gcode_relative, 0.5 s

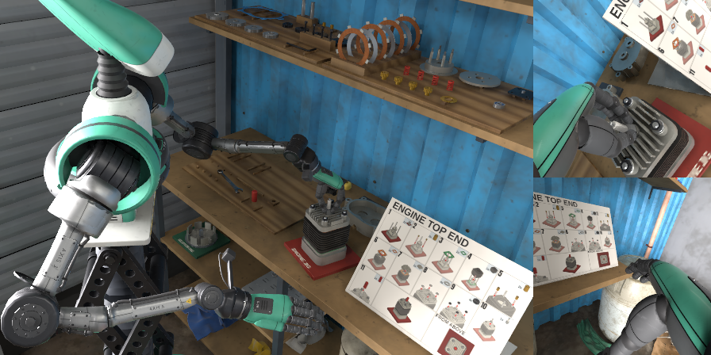R 383 -293 165, 51 29 -81, 84 -38 39, 96, tips 15 -21 118, 21 115 119, 4 116 120, -12 116 116, -28 111 97. L 559 108 183, 3 1 -100, -100 4 -3, 8, tips 20 -35 124, 23 -57 126, 6 -59 126, -10 -43 56, -22 -42 51. Base. Camera 185 -1098 1038, 13 84 -52, 99 -12 5

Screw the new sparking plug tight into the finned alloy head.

T1 G91 G1 X0.0 Y0.0 Z0.0 A0.0 B0.0 C0.0 S95.6
T2 G91 G1 X0.9 Y-0.3 Z0.2 A0.0 B0.0 C-11.1 S0.0
T2 M100 (thumb) -1.7 -0.2 0.2
